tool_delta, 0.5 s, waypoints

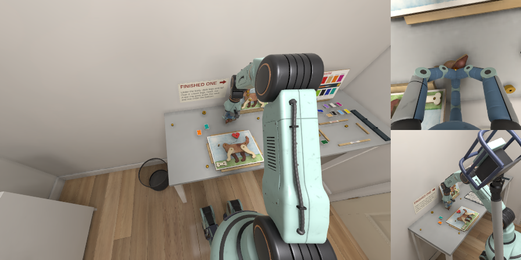R 209 637 549, 0 100 0, -89 0 45, 0, tips 0 -6 132, 5 3 132, -6 3 132. Base. Camera 665, 0 81 58, 100 0 0

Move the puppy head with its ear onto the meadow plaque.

R500500496t500495498i501501496m500501496 B500500500
